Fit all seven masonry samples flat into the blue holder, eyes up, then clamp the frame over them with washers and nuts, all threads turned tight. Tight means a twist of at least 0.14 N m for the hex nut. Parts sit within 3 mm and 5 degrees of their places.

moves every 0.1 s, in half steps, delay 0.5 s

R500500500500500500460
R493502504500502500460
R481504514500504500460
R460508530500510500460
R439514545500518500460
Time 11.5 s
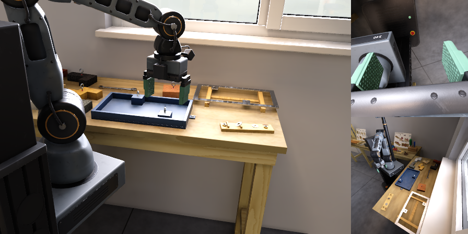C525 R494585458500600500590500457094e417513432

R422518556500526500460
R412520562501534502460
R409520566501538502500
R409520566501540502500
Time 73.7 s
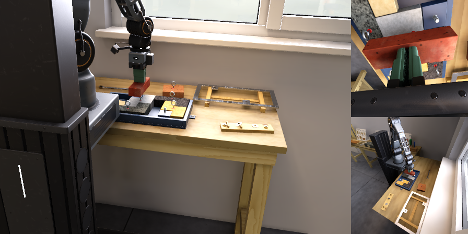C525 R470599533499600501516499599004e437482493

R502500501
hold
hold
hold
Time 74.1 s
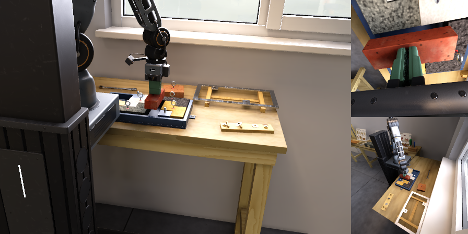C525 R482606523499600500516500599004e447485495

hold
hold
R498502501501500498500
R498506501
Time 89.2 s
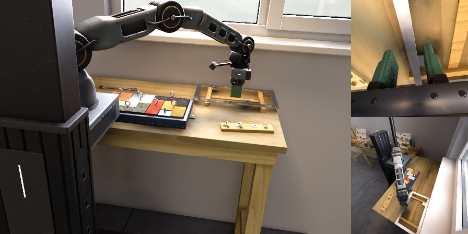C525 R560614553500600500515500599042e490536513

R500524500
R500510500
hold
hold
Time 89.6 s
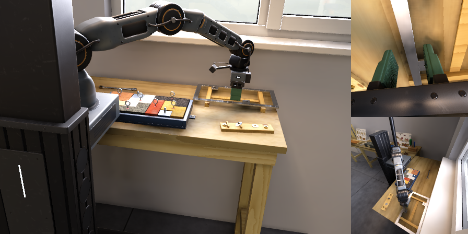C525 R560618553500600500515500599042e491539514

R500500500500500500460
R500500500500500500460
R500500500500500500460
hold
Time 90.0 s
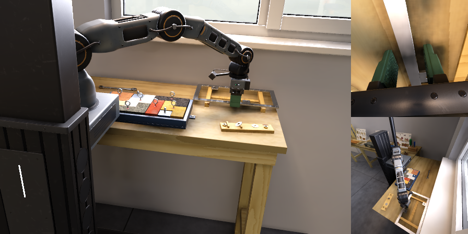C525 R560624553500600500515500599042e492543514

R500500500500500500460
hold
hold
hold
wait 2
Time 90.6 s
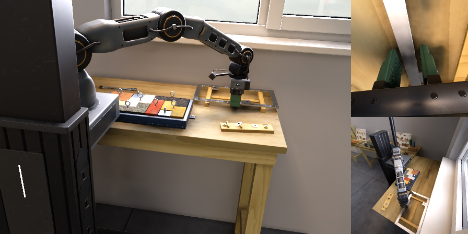C525 R560624553500600500515500599027e492543514

R500486500
R500470500
R501442502
R498420499
R482416486
R463428473502504499500
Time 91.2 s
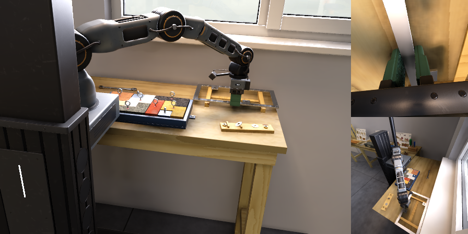C525 R560624553500600500515500599018e492543514

R438454465502520499500
R419480464502536501500
R413494472502544501500
R418498481501550502500
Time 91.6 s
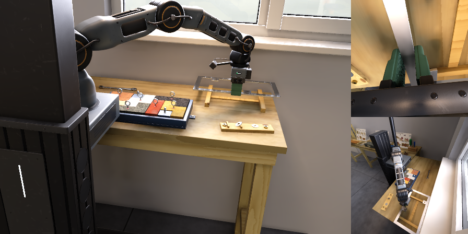C525 R560611552500600499515501599018e490536513

R425498490501552502500
R431498496502550499500
R435498504502550499500
R438498509501550502500
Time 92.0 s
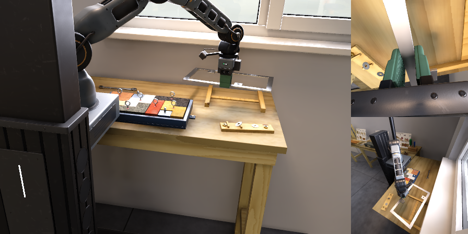C525 R545603545500600500534500594018e482515509

R442498514501550502500
R444498516502550499500
R450498520501550498500
R455498523502550499500
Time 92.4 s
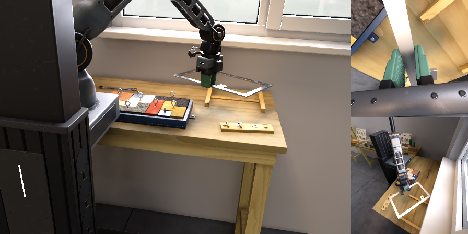C525 R529603543500600500568500573018e473503507

R459498524502550499500
R461498525500550500500
R466498526500550500500
R470498527501550498500
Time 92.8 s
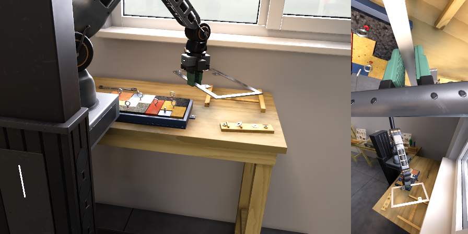C525 R516603546500600500591501541018e466498507

R475498528501550498500
R478498527500550500500
R484500525500548500500
R486498525499548498500
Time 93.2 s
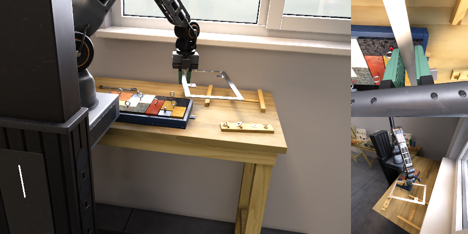C525 R507603551499600500600501502018e462496509

R489498522499550498500
R491498521499550498500
R495498518499550498500
R496498514499550498500
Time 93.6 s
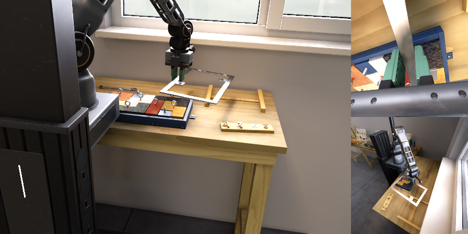C525 R502603556499600500595501468018e459496512

R497500511499550498500
R498500509499550498500
R499498502500550500500
R498498499498550501500
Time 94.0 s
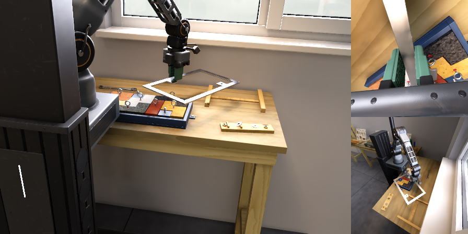C525 R500603562500600500572500431018e458497514

R496498493498550499500
R490498488498550499500
R480498481500548500500
R468498476498540501500
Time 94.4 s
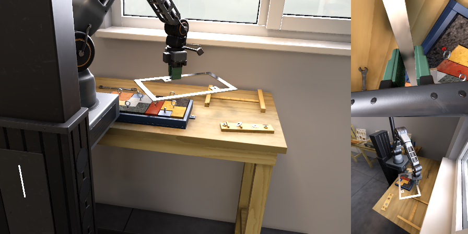C525 R499603564500600500539500408018e458498515

R443498474498524501500
R422500472
R417508471
R427518475
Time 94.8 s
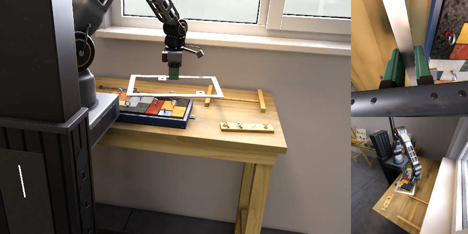C525 R498603562500600500501500400018e457497515

R456526485
R484526494
R498516499
hold
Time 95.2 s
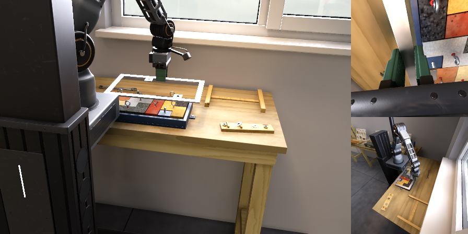C525 R484604556500600500485500401018e451492511

hold
hold
R502498499498502501500
hold
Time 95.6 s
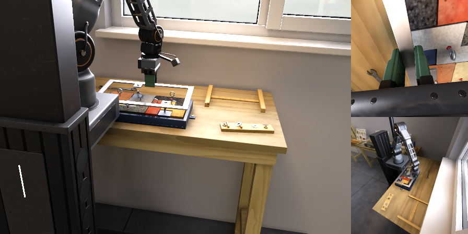C525 R476609553500600500486500401018e448491511

hold
hold
R498502499496500501500
R498506499494500500500
R500508500494500500500
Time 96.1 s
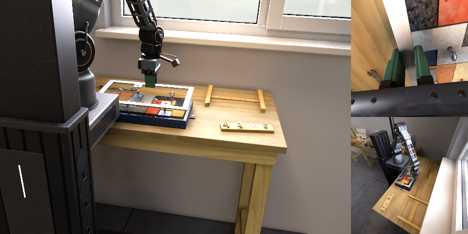C525 R476609554500600500485500401018e448491512

R500510500494500500500
R499510498494500502500
R498510499
R500508500
R500506500
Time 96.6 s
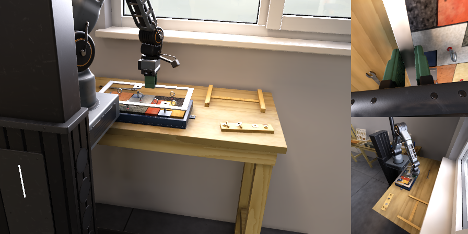C525 R476610553500600498485498401018e448492513

R500504500
R500504500
R500506500
R499508498
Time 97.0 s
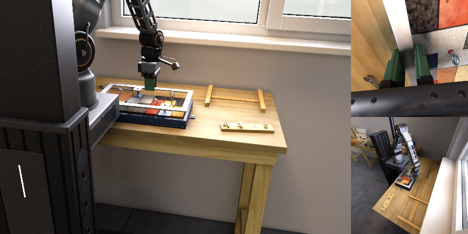C525 R476613553499600495485495401018e450494515

R499508498
R500508500
R500506500
R500506500
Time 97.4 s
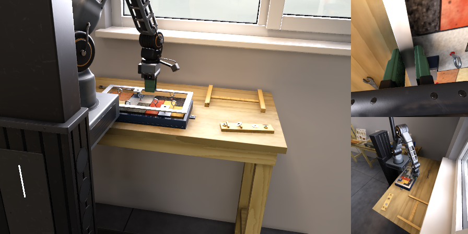C525 R476614554499600496485495401018e450494516

R499506498
R500504500
R500502500500500500510
R500500500500500500508
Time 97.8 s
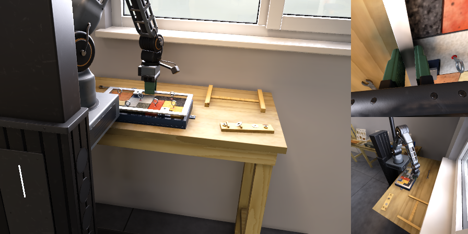C525 R476616553499600496485495401018e451496517

hold
hold
hold
hold
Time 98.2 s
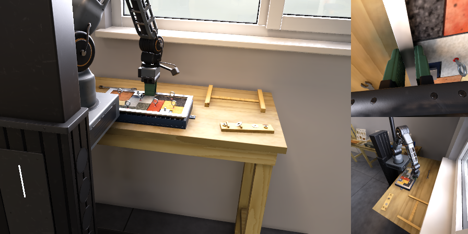C525 R476618554499600496485496401018e452496518

hold
hold
R499484498
R505466496
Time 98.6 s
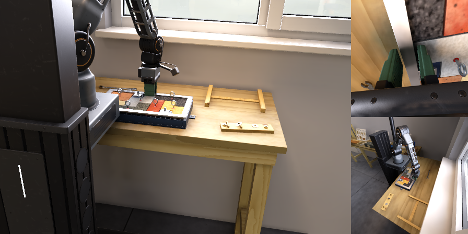C525 R476618553499600496485496401026e452496518

R529456486
R557456472500500500503
R582470459
R598490448500502500500
R605500446
R605502446
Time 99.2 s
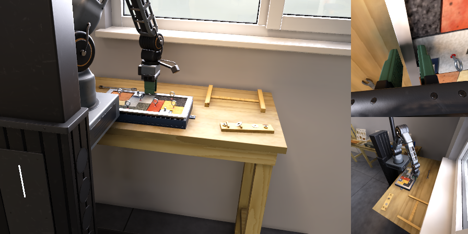C525 R476614553499600496485496401026e450494516

R605500446501500498500
R605500444
R605500444502502499500
R605502446
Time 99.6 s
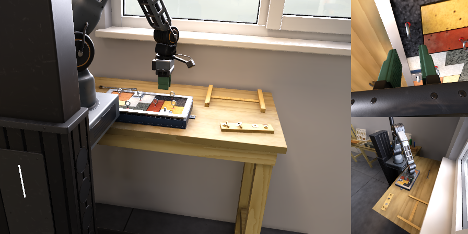C525 R493608545499600496484496401029e456493508

R605502446
R605502446501500498500
R605500446501502498500
R605500446
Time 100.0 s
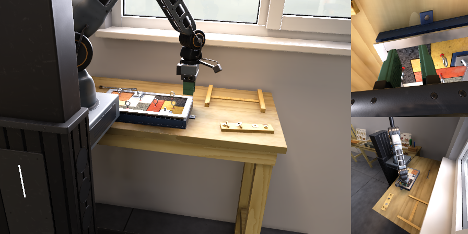C525 R516608533499600497484497401029e467497503

R605502446
R602506449501500498500
R586530457
R566554467
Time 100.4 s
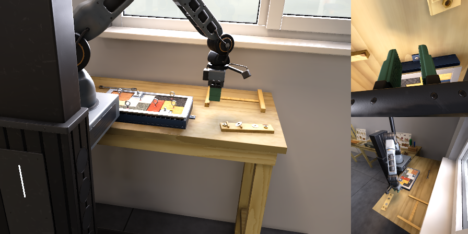C525 R539608521499600499483499401029e478505498

R535556484500502500500
R511544495
R501522502
R501508502
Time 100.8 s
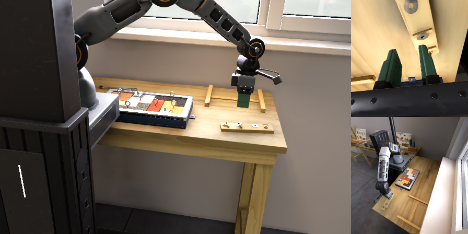C525 R561608509499600500482499402029e490517492

hold
hold
hold
R501508502
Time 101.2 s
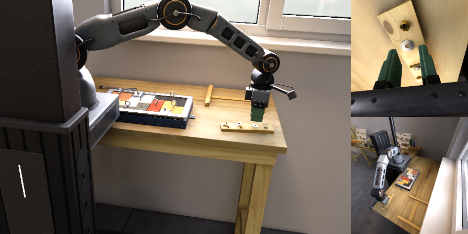C525 R570619505499600500482500402029e497531490

R501516504
R501522504
R501522502
R500516500
hold
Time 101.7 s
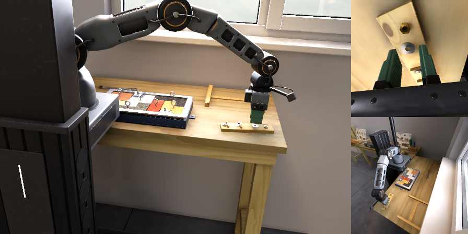C525 R570620505500600500482500402029e497531490

hold
hold
hold
hold
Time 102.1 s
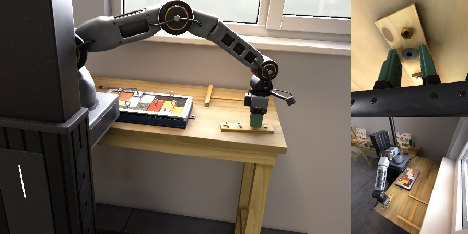C525 R571624505500600500482500402029e498534491

hold
R500502500
hold
R500502500
R500502500
hold
R500500500
hold
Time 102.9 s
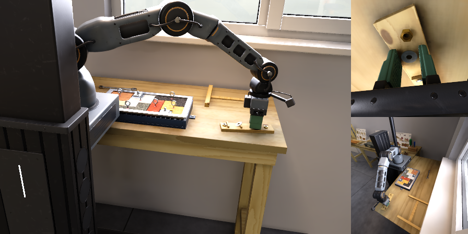C525 R571625505500600500482500402029e498535491

hold
hold
hold
hold
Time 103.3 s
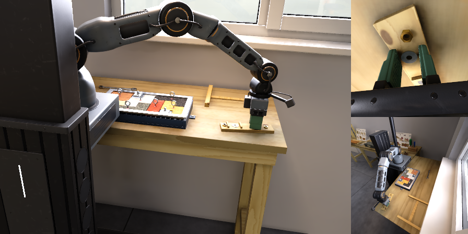C525 R571625505500600500482500402029e498535491

R499500502
R499500502500498500470
hold
hold
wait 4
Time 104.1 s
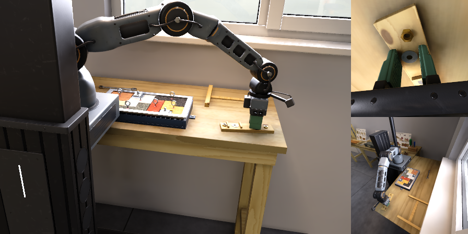C525 R571625506500600500482500402029e498535491

hold
hold
hold
hold
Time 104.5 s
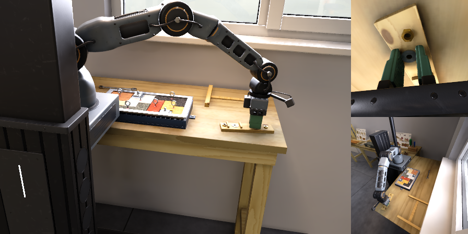C525 R571625506500600500482500402022e498535491

hold
R501500498
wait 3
R500482500
R498462501
R494432502
R482414503
R443434503
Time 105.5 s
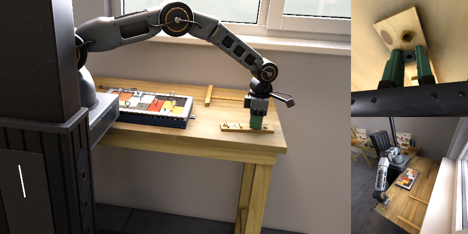C525 R571625505500600500482500402021e498535491

R406468505
R386488509
R382496510
R382500508
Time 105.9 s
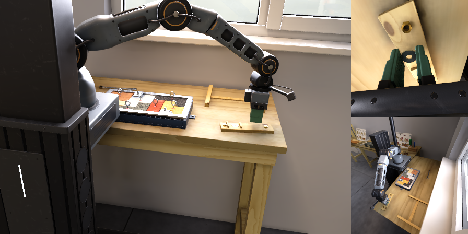C525 R570617505500600500482500402021e496529490

R382502508
R380502508
R380500508
R382500508
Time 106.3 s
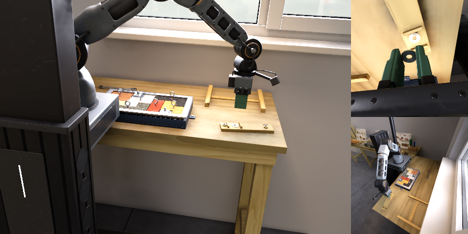C525 R553607507500600500482500402021e485510491

R382502508
R388504508
R398508507
R433518506
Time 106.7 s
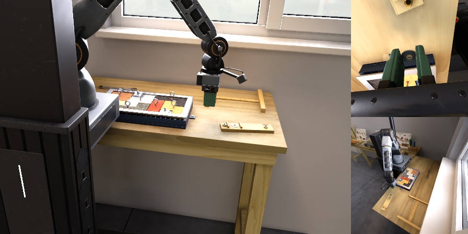C525 R527607508500600500482500402021e471496491

R469526502
R492520500
R498508501
hold
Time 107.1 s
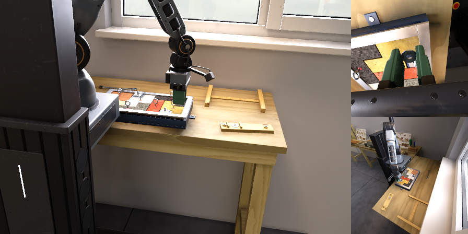C525 R501608510500600500482500402021e457488491

hold
hold
hold
hold
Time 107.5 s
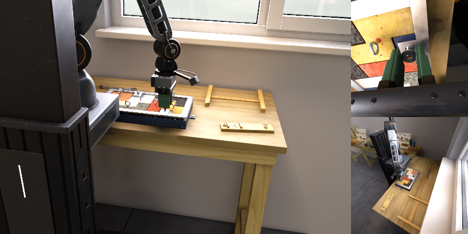C525 R492612511500600500482500402021e456488492

R500502500
R498504501
R498506501
R498506501
hold
R500504500
R500506500
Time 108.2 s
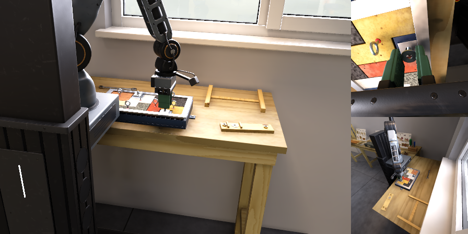C525 R492612511500600500482500402021e456488493

R500506500
R500506500
R500508500
R500510500
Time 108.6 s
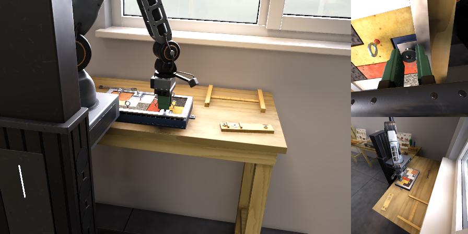C525 R491613511500600500482500402021e457488493

R500508500
R500506500
hold
R500502500500500500510
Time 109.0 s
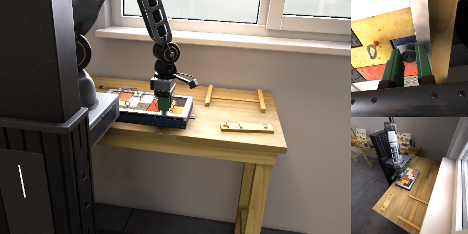C525 R491614511500600500482500402021e458489494

R500502500500500500509
hold
hold
hold
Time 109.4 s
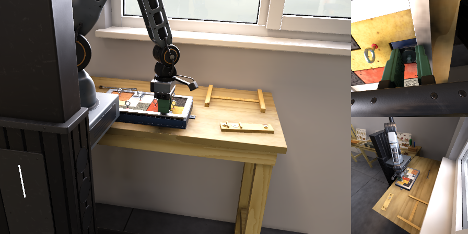C525 R491616511500600500482500402021e460490494

hold
hold
hold
R500482500
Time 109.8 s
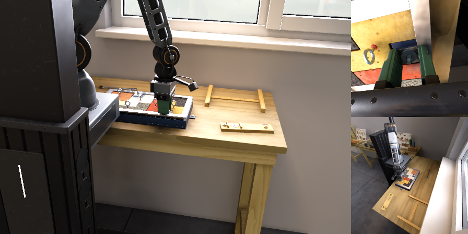C525 R491617511500600500482500402030e460490495

R506464500
R538458496502498506500
R575464492502498514500
R603480488501496520500
R613492487502496522500
R617500488503496526500
R617500488504494528500
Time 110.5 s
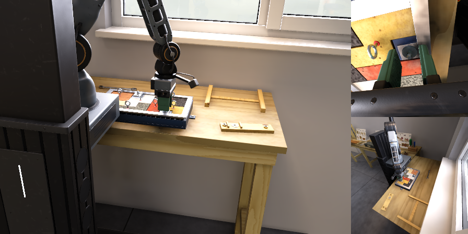C525 R492613511500600500482500402030e457488493

R617500488505494526500
R615502487504496524500
R604520488504496522500
R585540491503496518500
